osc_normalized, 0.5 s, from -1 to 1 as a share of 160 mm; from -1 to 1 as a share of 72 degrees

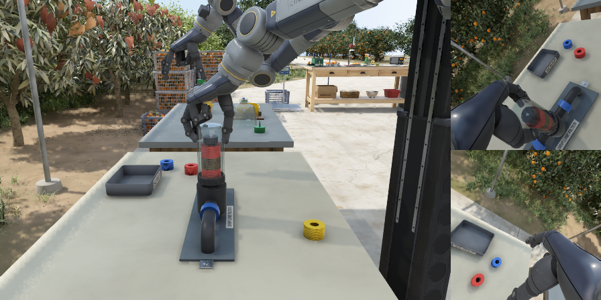R 489 -348 295, -1 0 -100, 87 -50 -1, 96, tips 15 -12 123, 23 106 124, 6 106 125, -10 40 66, -21 39 60. L 514 5 193, 0 0 -100, -74 68 0, 49, tips 14 -15 125, 24 -79 125, 5 -79 126, -10 -42 56, -22 -41 51. Base. Camera 717 707 369, -31 -91 -27, -95 32 -1

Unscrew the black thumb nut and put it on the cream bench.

[0.000, 0.000, 0.000, 0.000, 0.000, 0.000, -1.00, 0.000, 0.000, 0.000, 0.000, 0.000, 0.000, 0.000, 0.000, 0.000, 0.000, 0.000, 0.000, 0.000, 0.000, 0.000, 0.005, -0.001, 0.002, 0.004, -0.002, 0.646, 0.28, 0.000, 0.000, 0.000, 0.000, 0.000, 0.000, 0.000, 0.000, 0.000, 0.000, 0.000, 0.000, 0.000, 0.000, 0.000, 0.000, 0.000, 0.000]
